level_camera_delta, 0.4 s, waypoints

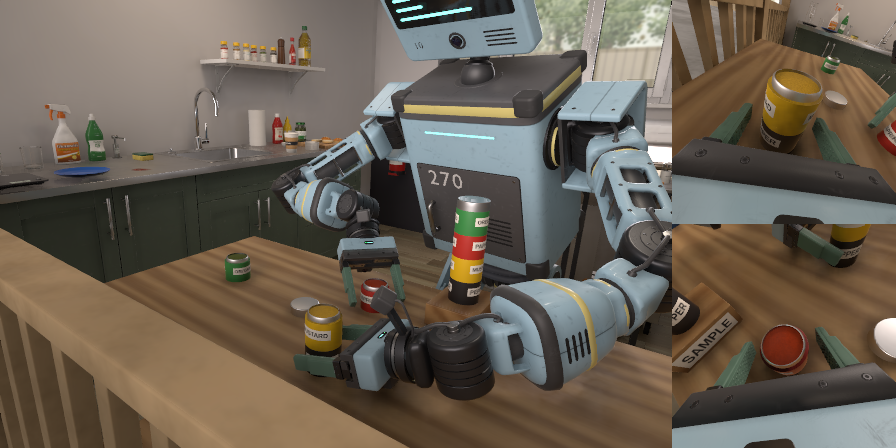R 84 362 748, 16 63 -76, -98 -1 -22, 84. L -13 353 561, -80 27 54, 55 -1 83, 85. Base. Camera 1236, 1 28 96, 100 -2 0

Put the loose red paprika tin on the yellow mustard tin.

R500500500500500500460 L500500500500500500460
